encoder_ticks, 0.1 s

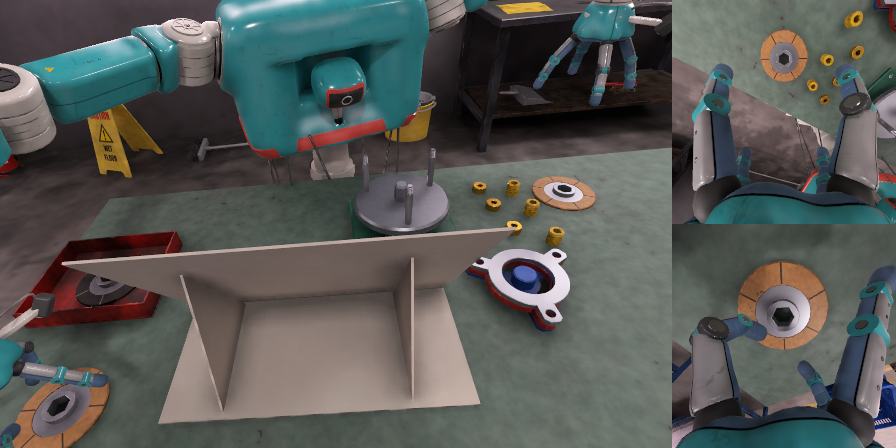R joints 75 73 -87 53 107 -76 -2, 519 -583 53, 0 1 -100, 100 -9 0, 49, tips 0 -32 112, 95 0 110, 0 31 111, -96 0 108. L joints 109 94 -93 118 -68 89 10, 375 375 226, -1 0 -100, 84 -54 -1, 126, tips 0 72 123, 72 0 124, 0 -72 123, -73 0 123. Torso joints 403. Base. Camera 854 -246 490, -74 21 -64, 34 94 -9
2898,2875,1055,2647,3269,1180,2029,49,0,-32,112,95,0,110,0,31,111,-96,0,108,3283,3122,990,3386,1278,3055,2164,126,0,72,123,72,0,124,0,-72,123,-73,0,123,403,0,0,2048

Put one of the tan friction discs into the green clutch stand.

2901,2884,1024,2678,3283,1207,2096,50,0,-32,112,97,0,108,0,31,111,-96,0,108,3281,3122,989,3388,1276,3053,2164,126,0,72,124,72,0,124,0,-73,123,-73,0,123,405,0,0,2048
